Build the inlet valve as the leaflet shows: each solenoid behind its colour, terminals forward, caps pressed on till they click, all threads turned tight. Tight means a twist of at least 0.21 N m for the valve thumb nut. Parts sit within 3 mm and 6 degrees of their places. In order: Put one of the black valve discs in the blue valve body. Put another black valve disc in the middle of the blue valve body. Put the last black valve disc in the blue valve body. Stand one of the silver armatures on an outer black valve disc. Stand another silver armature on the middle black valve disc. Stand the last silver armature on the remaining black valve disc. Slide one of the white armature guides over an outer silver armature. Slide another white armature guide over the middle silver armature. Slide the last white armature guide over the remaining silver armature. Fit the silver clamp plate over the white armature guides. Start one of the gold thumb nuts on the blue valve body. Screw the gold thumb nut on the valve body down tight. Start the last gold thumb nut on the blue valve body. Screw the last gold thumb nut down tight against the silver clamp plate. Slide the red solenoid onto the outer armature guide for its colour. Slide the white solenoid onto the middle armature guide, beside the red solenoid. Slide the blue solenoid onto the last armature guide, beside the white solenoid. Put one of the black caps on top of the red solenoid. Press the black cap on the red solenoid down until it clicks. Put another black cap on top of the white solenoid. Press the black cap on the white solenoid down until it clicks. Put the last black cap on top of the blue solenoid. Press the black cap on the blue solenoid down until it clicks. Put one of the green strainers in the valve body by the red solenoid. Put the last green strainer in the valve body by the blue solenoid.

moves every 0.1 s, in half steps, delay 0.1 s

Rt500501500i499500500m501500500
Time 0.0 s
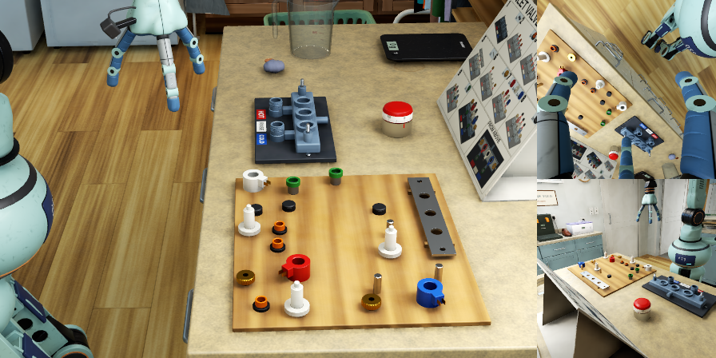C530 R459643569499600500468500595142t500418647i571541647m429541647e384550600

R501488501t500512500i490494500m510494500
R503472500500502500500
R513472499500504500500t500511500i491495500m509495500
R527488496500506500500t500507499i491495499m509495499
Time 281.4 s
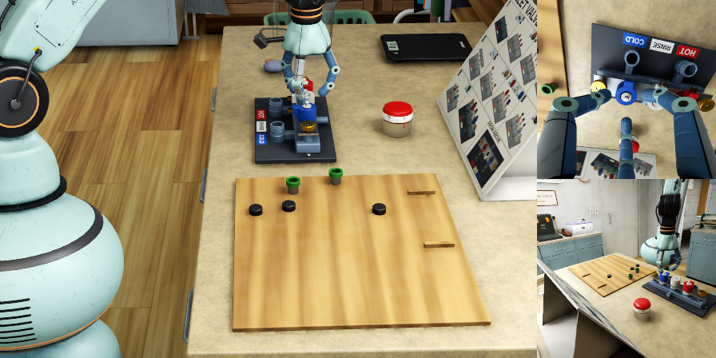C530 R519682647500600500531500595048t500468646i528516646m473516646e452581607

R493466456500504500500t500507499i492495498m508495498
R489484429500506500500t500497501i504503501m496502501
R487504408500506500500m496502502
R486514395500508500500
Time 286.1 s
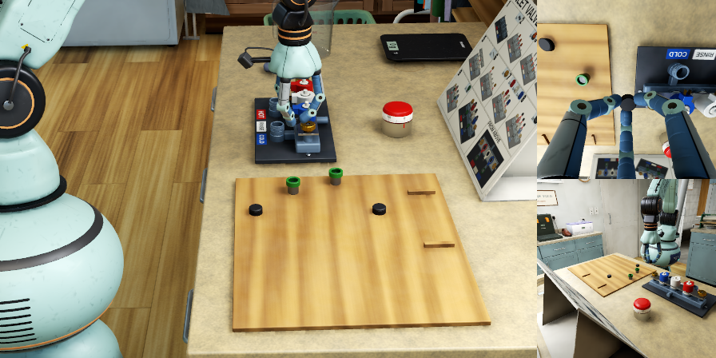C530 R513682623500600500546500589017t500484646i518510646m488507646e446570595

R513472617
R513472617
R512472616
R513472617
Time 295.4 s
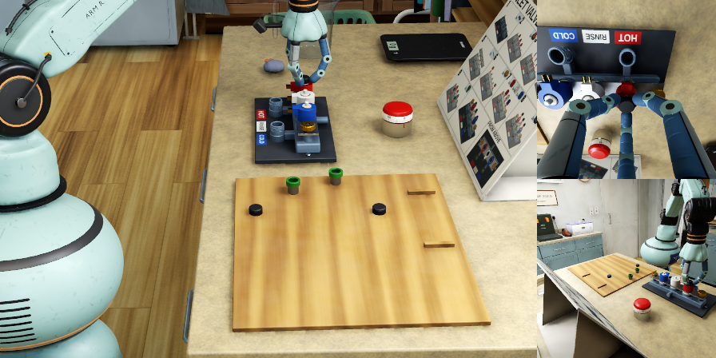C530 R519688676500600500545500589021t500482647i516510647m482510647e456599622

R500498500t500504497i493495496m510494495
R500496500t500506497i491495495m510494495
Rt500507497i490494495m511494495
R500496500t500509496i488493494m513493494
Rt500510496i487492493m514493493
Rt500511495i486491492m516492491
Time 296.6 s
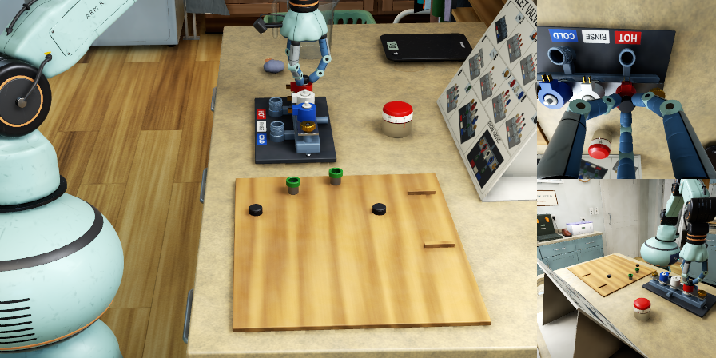C530 R519688676500600500545500589019t500483646i515508646m484508647e456599622

Rt500495500i504502500m496502500
R500498500t500486500i512507500m488507500
R500496500t500488500i510506500m490506500
R500484500
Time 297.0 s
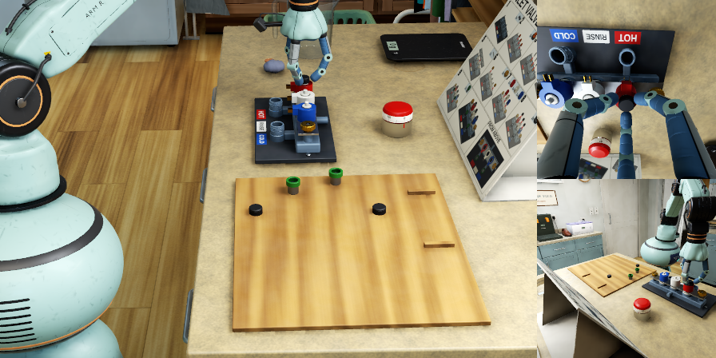C530 R519687676500600500545500589030t500476646i520511646m480511647e456598622

R499466496
R496450484
R491446466
R484462436
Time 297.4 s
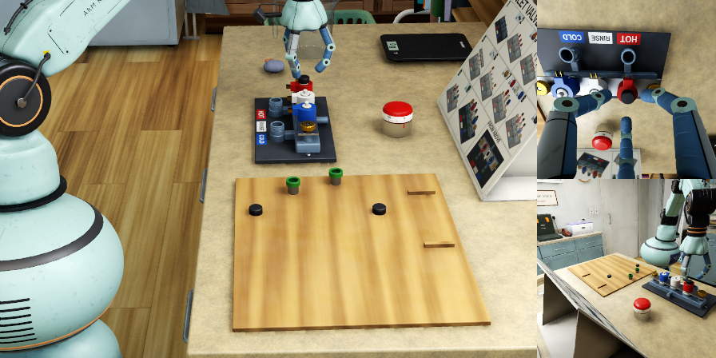C530 R518680675500600500545500589048t500468646i527516646m472516647e454595620

R477484410
R473502394
R472510384499502501500
R472514381
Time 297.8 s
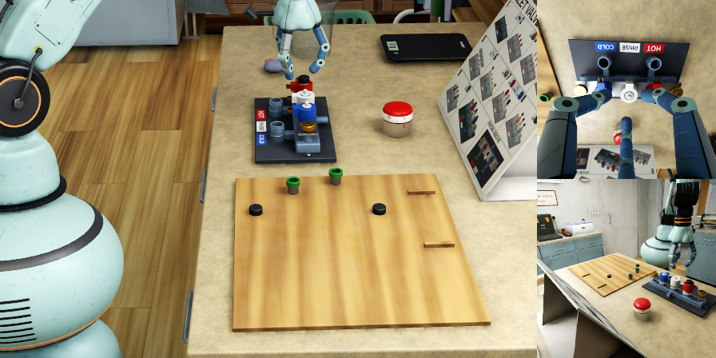C530 R514676657500600501545499589048t500468646i527516646m472516647e448579610

R469514378
R469514378
R470514380
R472514381497502500500
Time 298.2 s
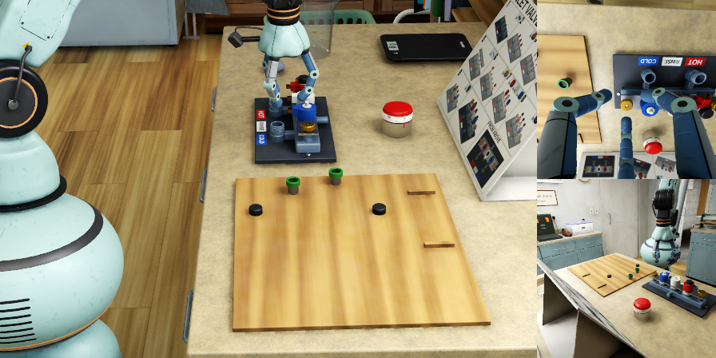C530 R507679630500600501546499589048t500468646i527516646m472516647e442568598

R470514383
R470514380
R472514381
R472518384
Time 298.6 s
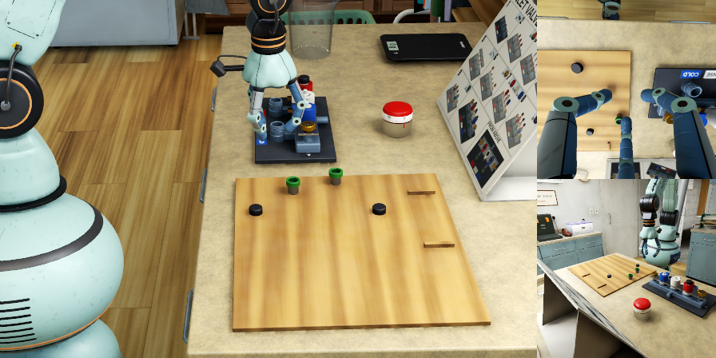C530 R501682604500600501547499588048t500468646i527516646m472516647e437562588

R474526395
R483544421
R490560451
R496558476
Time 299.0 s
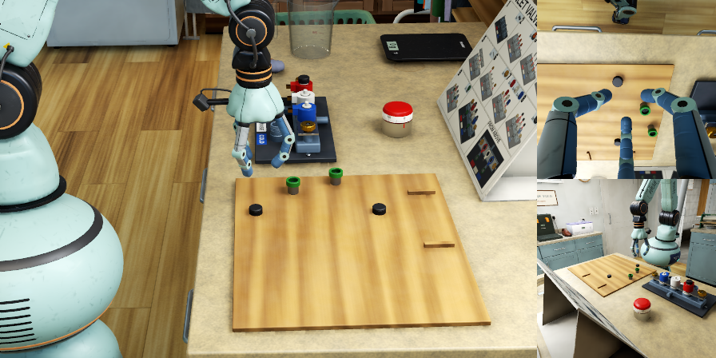C530 R495688582500600501547499588048t500468646i527516646m472516647e437560580

R499542493
R500524500
R500506500500502500500
R500500500
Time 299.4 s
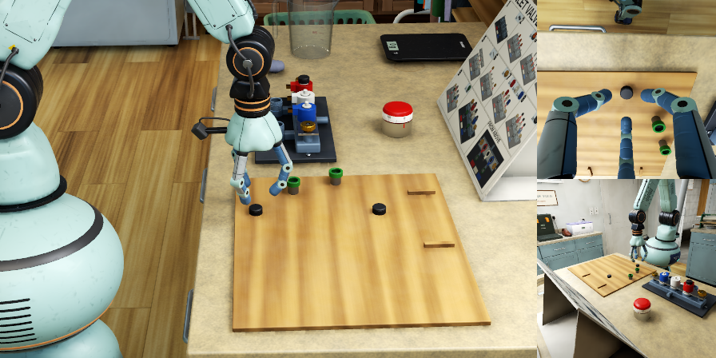C530 R494698578500600500547500588048t500468646i527516646m472516647e444564580

hold
hold
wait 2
R500514500t500504500i496498500m505498500
R501528501
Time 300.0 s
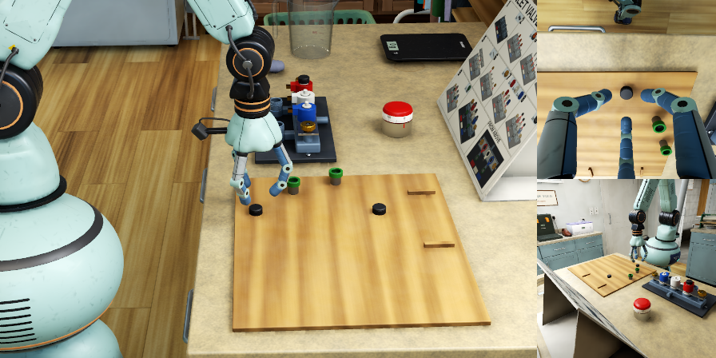C530 R494698578500600500548500588048t500468646i527516646m472516647e444564580

R501532501t500504500i496498500m505497500
R500534500t500504500i496498500m505497500
R499526499t500504500i496498500m505497500
R500518500t500504500i496498500m505497500
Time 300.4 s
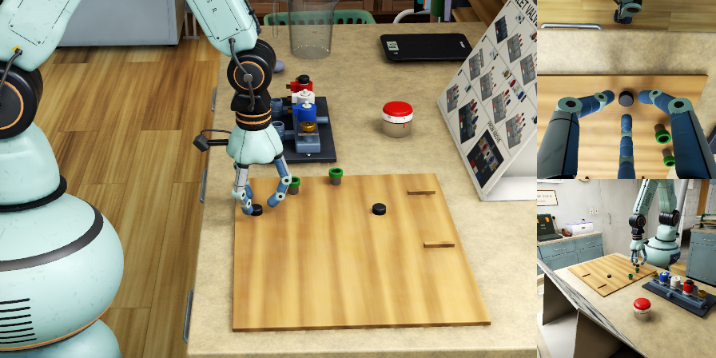C530 R495704579499600500548500588038t500472646i523514646m477513647e449567581

R500508500t500504500i496497500m505497500
Rt500504500i496497500m505497500
Rt500504500i496497500m505497500
R499502499500500500500t500504500i496498500m505497500
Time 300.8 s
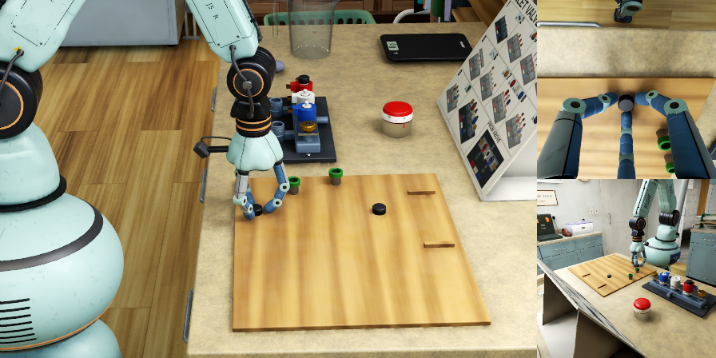C530 R495706579500600500547500588027t500477646i519511647m482510647e451568581

Rt500504500i496498500m505497500
Rt500499500i499500500m501499500
R500502500t500504498i493496497m507496496
R499488501t500509496i487493493m513492492
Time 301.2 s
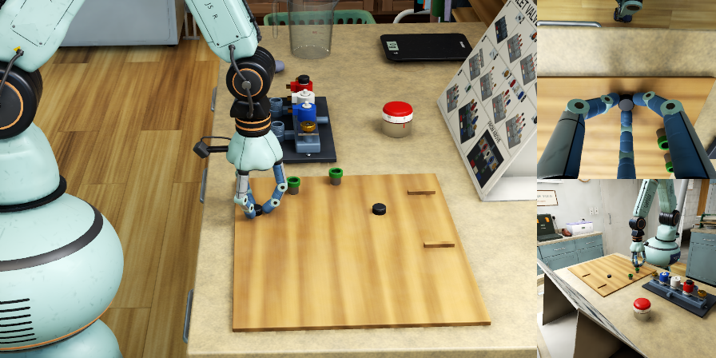C530 R495706578500600500547500588022t500480647i517509647m485509647e451568581

R499470501t500513494i484491490m517491490
R501448510i485491491m515491491
R506438523
R516440549
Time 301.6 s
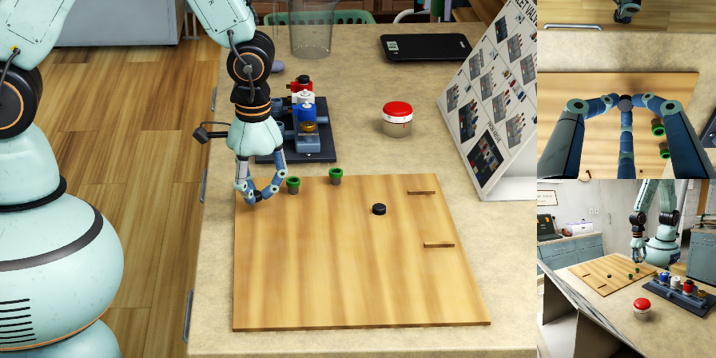C530 R495698580500600500548500588018t500481646i514508646m487508646e446565581

R523448576i487492493
R528458593
R531466605
R531470607
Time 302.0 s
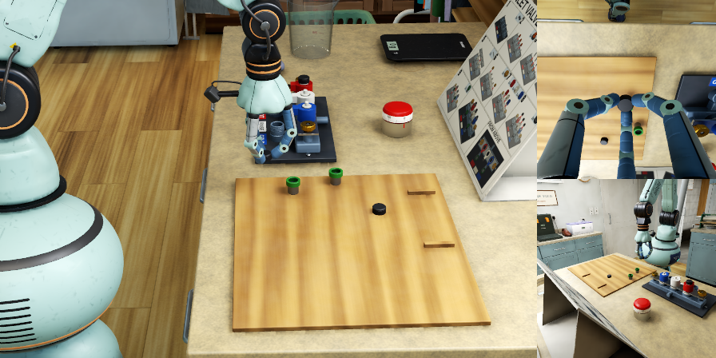C530 R500687597500600499547500588018t500481646i515508646m487508646e439562585

R533470609
R531470607
R531470607
R533470606503498500500
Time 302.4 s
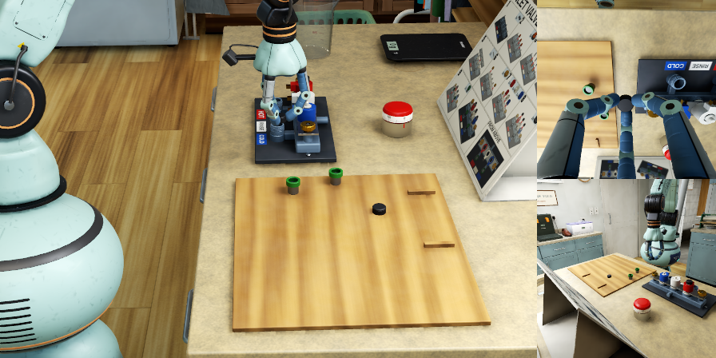C530 R507680621500600499548501588018t500481646i515508646m487508646e441566594

R533470606i487491492m513491492
R533470606
R531472605
R527482595
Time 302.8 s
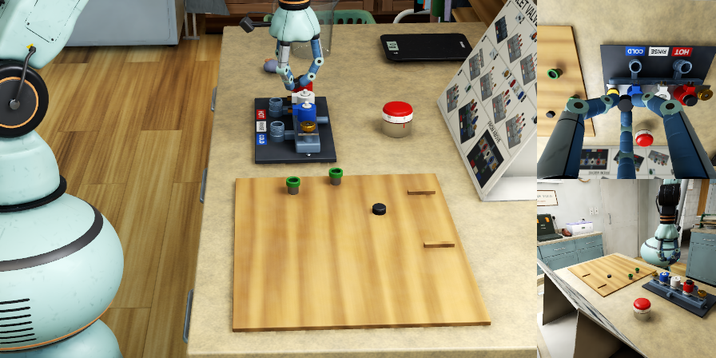C530 R514674645500600499547501588018t500481646i515508646m487507646e445573603

R524496578
R518522555
R511544534
R506546517
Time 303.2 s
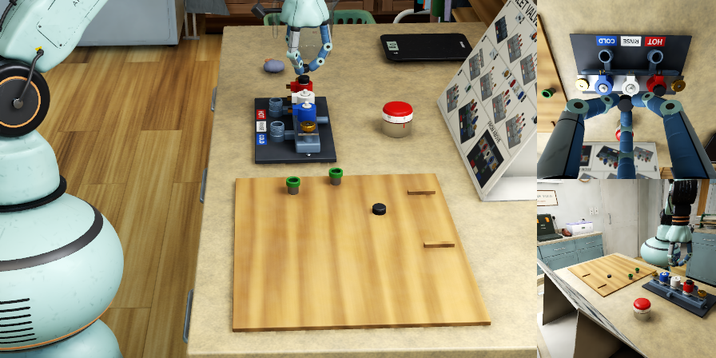C530 R519676660500600499547501588018t500481646i515508646m487507646e451583612

R501536504
R499520499
R500506500
Rt500513494i488490493m513490492
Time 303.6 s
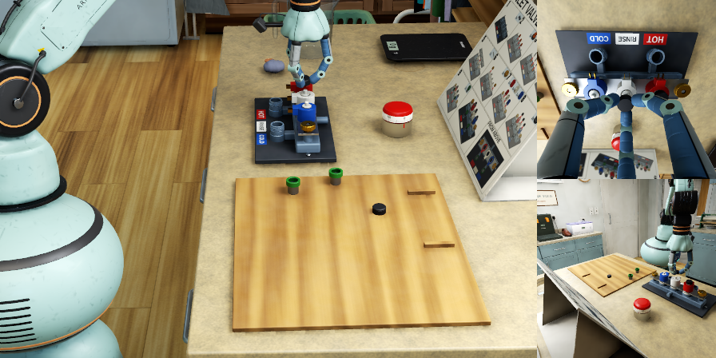C530 R519682662500600500547500588018t500481646i515508646m487507646e453587614

hold
hold
hold
hold
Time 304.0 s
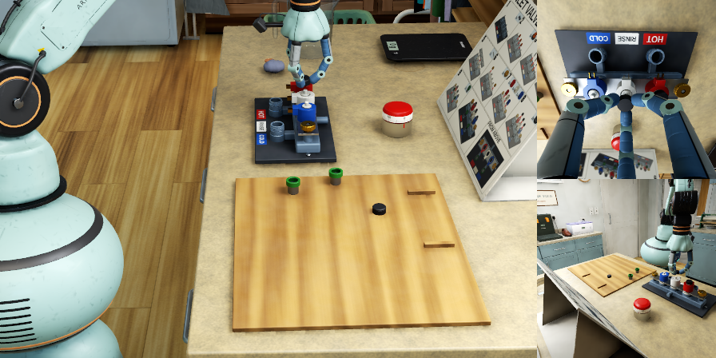C530 R519682662500600500547500588018t500480646i515508646m487507646e453587614

R501514501
R503526503
R503528503
R501522501
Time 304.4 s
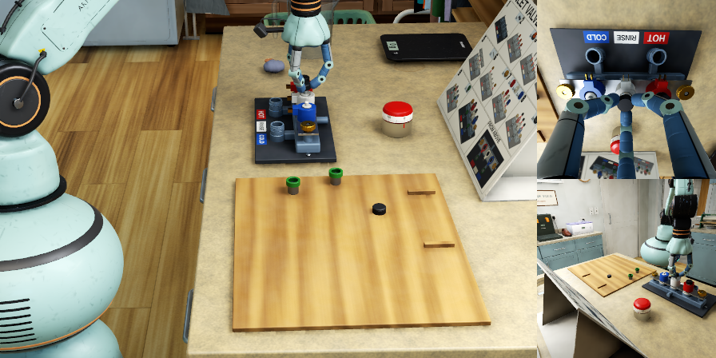C530 R519686662500600500547500588018t500480646i515508646m487507646e454589615

R499512499
hold
R500502500
hold
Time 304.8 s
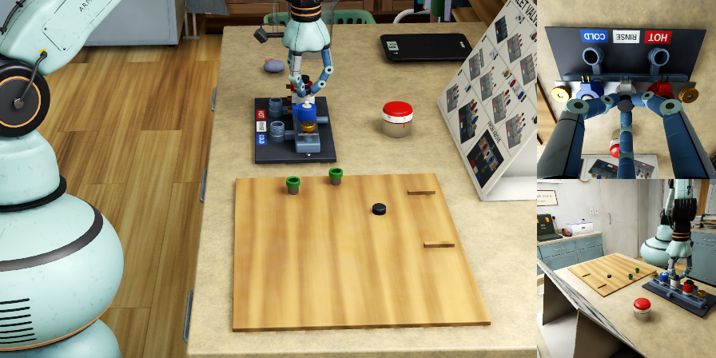C530 R519687662500600500547500588018t500481646i515507646m487507646e455590615

Rt500510496i490493495m509492495
R500500500t500503499i496498499m503497499
R500498500t500499500i501501500m499501500
R500498500t500497500i503501500m498502500
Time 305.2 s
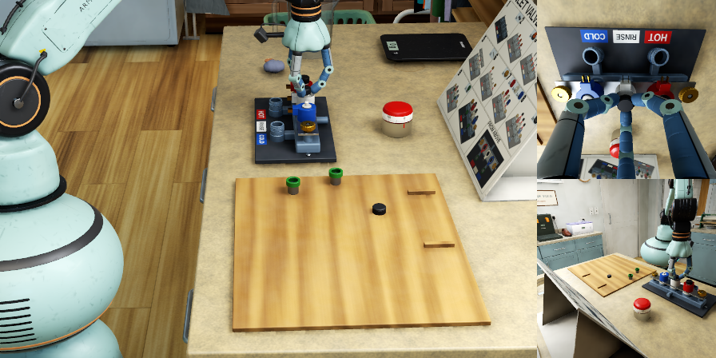C530 R519687662500600500547500588019t500480646i515508646m486507646e455590615

R500498500t500496500i504502500m497502500
Rm498501500
R500498500t500499500m496502500
R500492500i502502500m496502500
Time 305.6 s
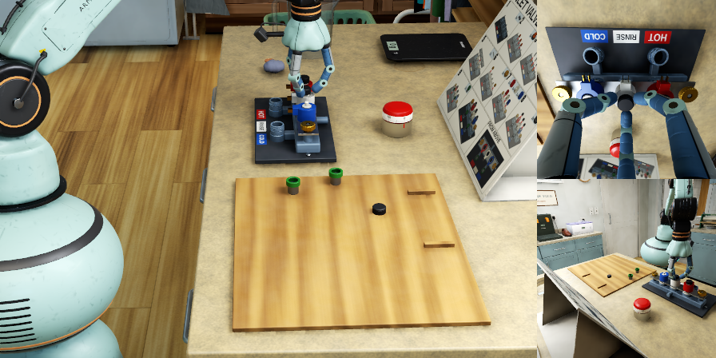C530 R519687662500600500547500588027t500476646i519510646m483509646e454590615

R500484500
R500480500m498502500
R500480500i501501500
R500488500m499501500
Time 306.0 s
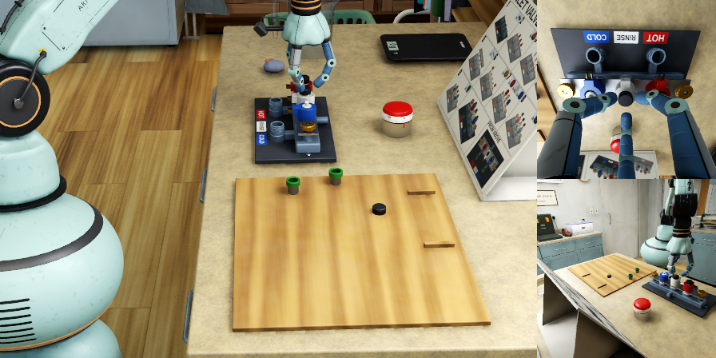C530 R519684662500600500547500588030t500476646i521511646m480511646e454588615

Rt500499500
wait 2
Rt500504500i496498500m504498500
R499500499
Rm504497500
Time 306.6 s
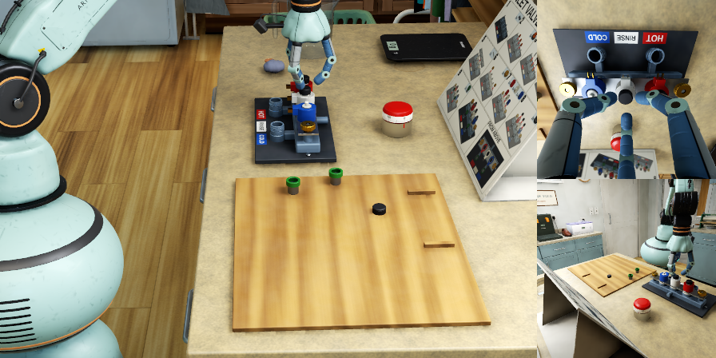C530 R519683662500600500547500588029t500477646i520511646m481512646e454588614

R499500499t500504500i496498500m504497500
Rt500504500i496498500m504497500
R499502499t500504500m504498500
Rt500504500i496498500m504498500
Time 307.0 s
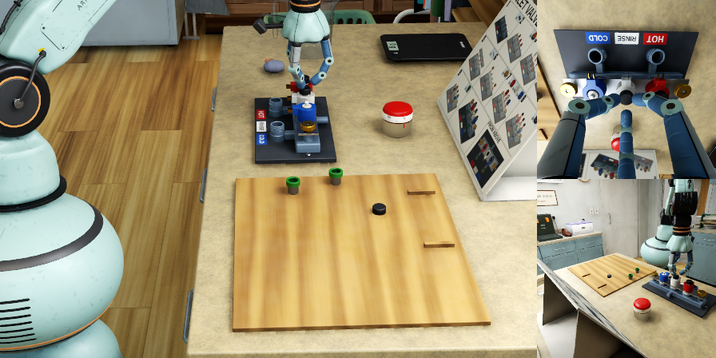C530 R519683662500600500547500588018t500482646i515508646m485508647e453587614

Rt500504500i496498500m504498500
Rt500504500i496498500m504498500
Rt500504500i496498500m504497500
R500502500t500504500i496498500m504497500
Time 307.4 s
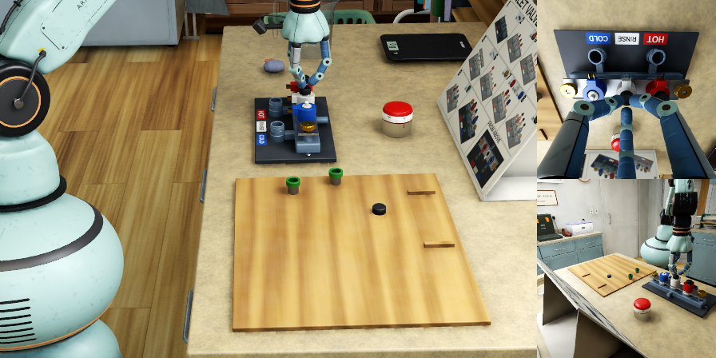C530 R519683662500600500547500588009t500487646i511506646m489506647e453587614

Rt500504500i496498500m505497500
R500506500t500504500i496498500m505497500
R500508500t500504500i496498500m504498500
R500512500t500505500i496497500
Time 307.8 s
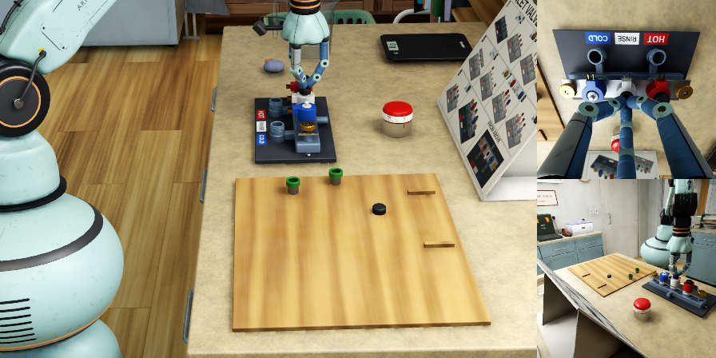C530 R519684662500600500547500588001t500491647i508504647m493503647e453588614

R500516500t500502499i496498498m505498498
R500522500t500506497i492496495m509495495
R500528500t500510494i486492491m514492491
R499528499t500513493i484491490m517491489
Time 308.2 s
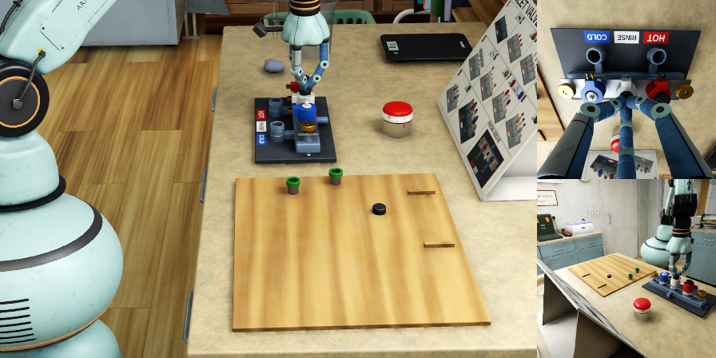C530 R519684662501600501547499588000t500492647i507503647m494503647e454588614

R497530500t500512494m516491490
R497530500
hold
R497522500
R497514500
R497502500
R497492500
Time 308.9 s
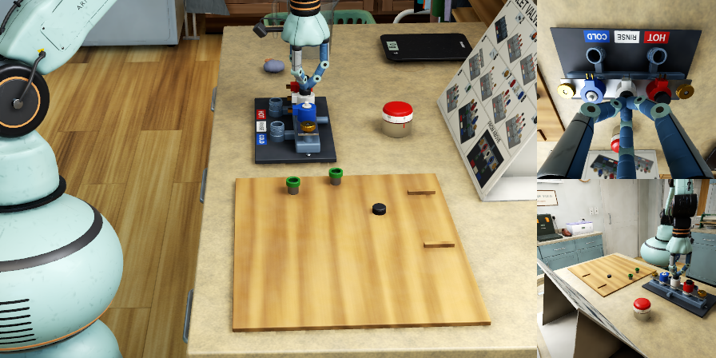C530 R519684662501600500547499588000t500493646i506503646m495503647e454588614

R497492500
R499494499
hold
hold
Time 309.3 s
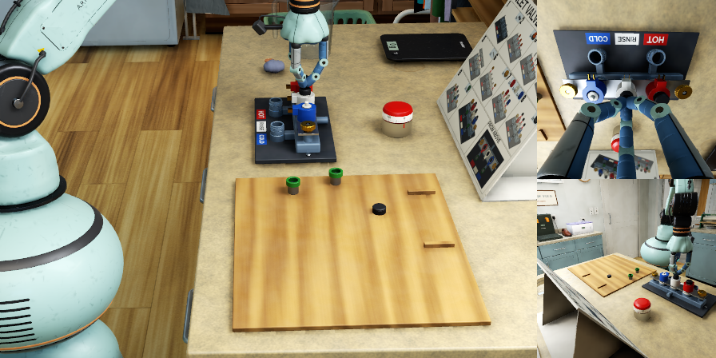C530 R519683662500600500547500588000t500493647i506503647m495503647e453587614

R501502501t500511494i486492491
Rt500505496i492496494m509495493
Rt500493499i505503498m495503498
Rt500484500i514508500m486509500
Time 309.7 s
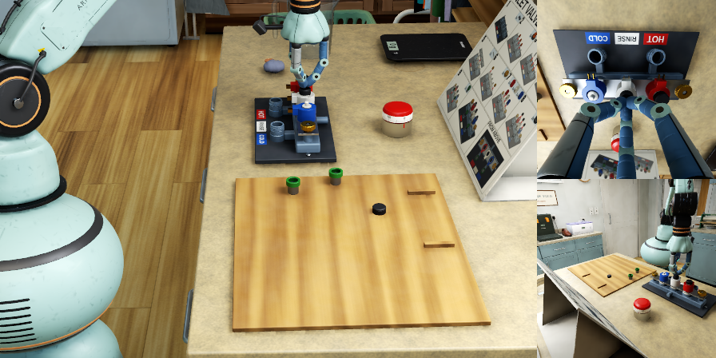C530 R519683662500600500547500588000t500492646i506503646m494503647e453588614

R501500499t500484501i514508501m485509501
R501502499t500489501
Rm494503500
R500504500m498501500
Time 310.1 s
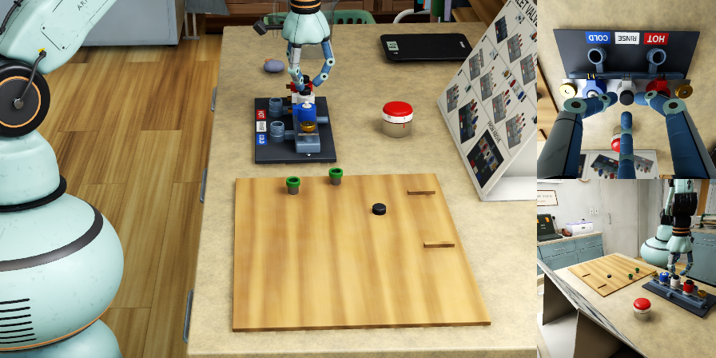C530 R519683662500600500547500588029t500477647i519511647m481511647e453588614

R500512500
R500518500
R500518500
R500516500
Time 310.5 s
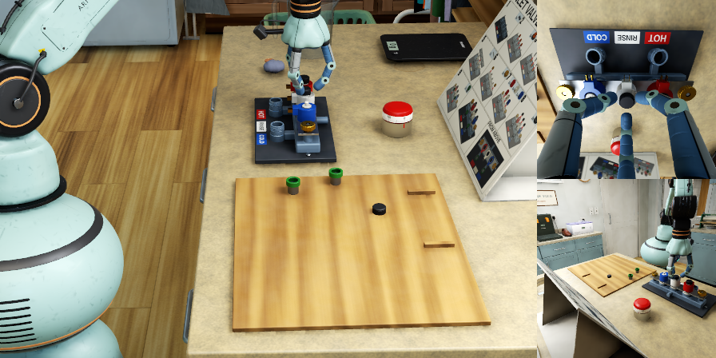C530 R519686662500600500547500588031t500476647i521511647m479512647e454588615

R500510500
hold
hold
Rt500505500i495498500m505497500
hold
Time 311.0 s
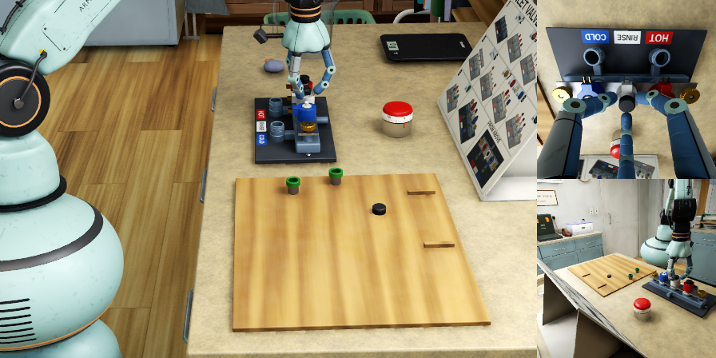C530 R519688662500600500547500588031t500476647i521511647m480512647e454589615

Rt500505500i495497500m505497500
Rt500505500i495497500m505497500
Rt500505500i499499499m505497500
Rt500501499i497498498m502499499
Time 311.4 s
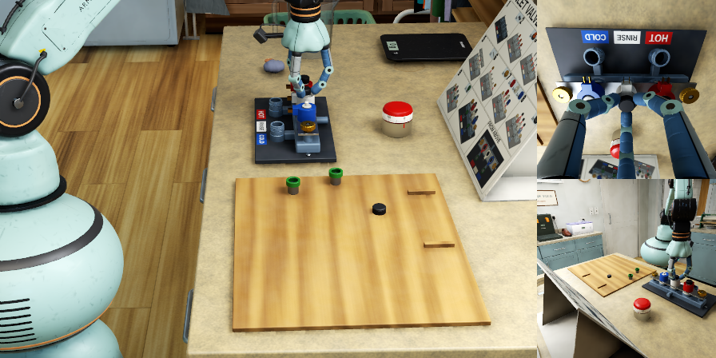C530 R519687662500600500547500588021t500482647i517510648m484509647e454589615

Rt500505497i491495495m508496495
Rt500509495i486492493m512493493
R500498500
R500496500t500509496
R500494500t500510496i487493494m512493494
Rt500511495i485492492m514492492
Rt500512494i484491491m515491491
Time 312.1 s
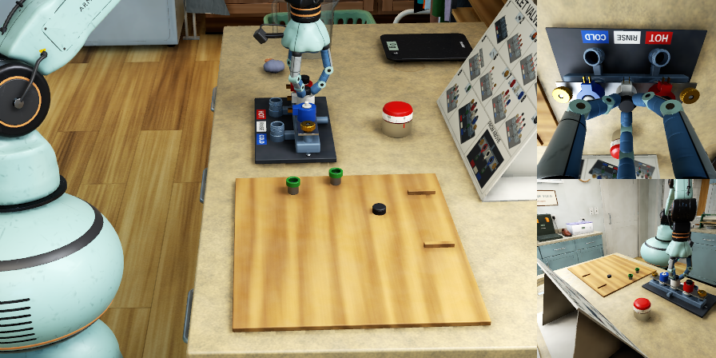C530 R519688662500600500547500588018t500483646i515509647m486508646e454589615

Rt500513494i483490491m516491491
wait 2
Rt500506497i491495496m509495496
Rt500499500i500500499m501500500
Rt500498500i502501500m498501500
R500496500t500496500i504502500m497502500
Rt500490499i508505499m490506499
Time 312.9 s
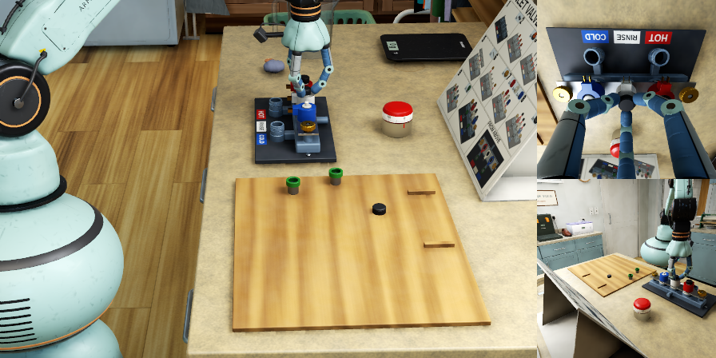C530 R519687662500600500547500588022t500480647i517510647m484509647e454589615

R500498500t500486499i511507499m487508499
R500486500t500490500i509505500m490506500
R500470497i505503500
R501454487
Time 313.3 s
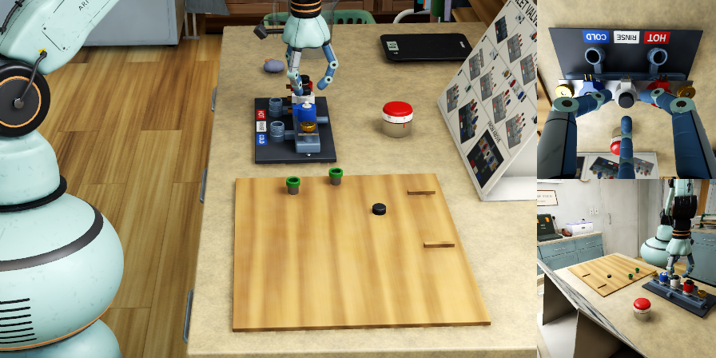C530 R519684662500600500547500588047t500468646i527515646m473515646e454589615

R507448476
R517462452
R525482429
R532498408
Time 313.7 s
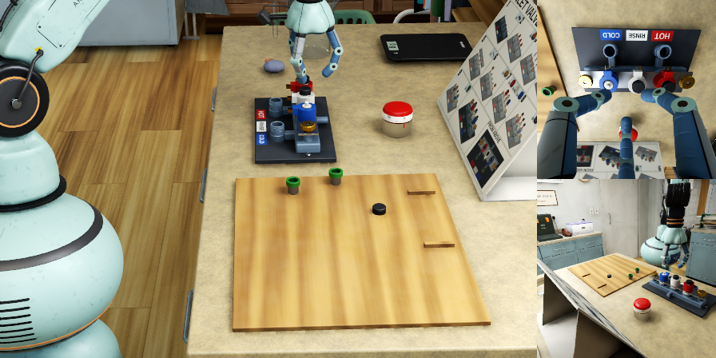C530 R522676654500600500547500588048t500468646i528516646m472516647e453584610

R535510397
R537514392
R538516391
R539514390497502500500
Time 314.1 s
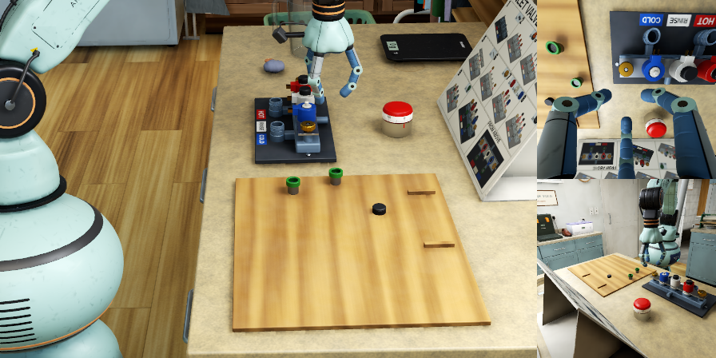C530 R530677632500600501547499588048t500468646i528516646m472516647e456580601

R538514391
R538516391
R538516391
R537514392
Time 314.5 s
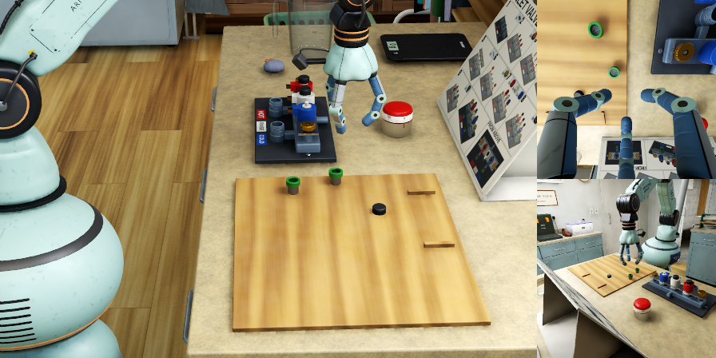C530 R538681607500600500547500588048t500468646i528516646m472516647e461580591

R535516394
R535522400
R531530412
R523546438
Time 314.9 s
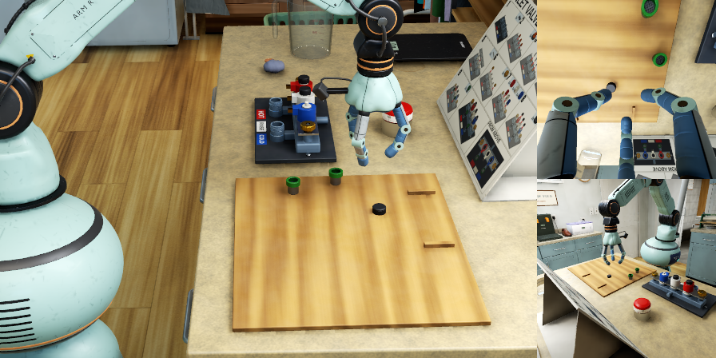C530 R546685585499600500547500588048t500468646i528516646m472516647e467583581

R514558463
R507552484
R501538496
R500520500
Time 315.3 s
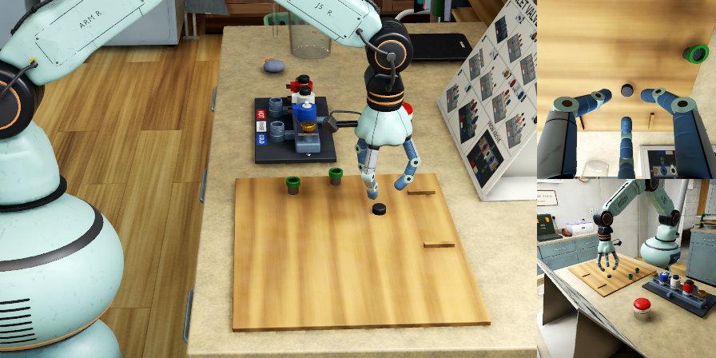C530 R549696578499600500547500588048t500468646i528516646m472516647e473589576

hold
hold
hold
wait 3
R499514501t500505500i496498500m505497500
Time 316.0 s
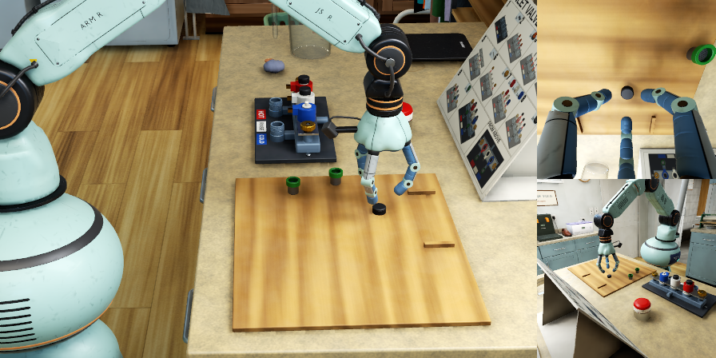C530 R549698578500600500547500588048t500468646i528516646m472516647e474590577

R500528503
R501536501i496498500
R501534501t500505500i496498500m505497500
R500526500i496498500m505497500
